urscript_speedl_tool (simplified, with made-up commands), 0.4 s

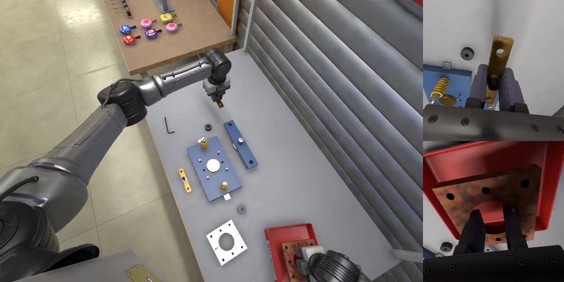R 296 705 -106, 0 100 0, 11 0 -99, 28. L 19 642 495, 0 100 0, 91 0 41, 20. Base. Head 33 66. Camera 798, 0 91 41, 100 0 0

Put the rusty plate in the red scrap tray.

right: speedl(in_tool([-0.002, -0.006, 0.110, 0.00, 0.00, 0.00]), a=5)
right: rq_move(148)
left: speedl(in_tool([0.000, 0.000, 0.000, 0.00, 0.00, 0.00]), a=5)
left: rq_move(228)
set_base([0.000, 0.000, 0.000])
set_head([0.00, 0.00])
